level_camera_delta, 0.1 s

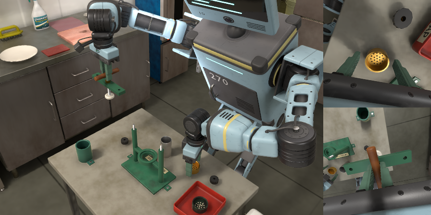R -196 562 943, 0 100 1, -68 -1 73, 16. L 121 836 762, 1 100 -1, -45 0 -89, 76. Base. Camera 857, 0 60 80, 100 0 0

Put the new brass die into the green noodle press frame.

R500499500500500500485 L499503500500500500500 B500500500
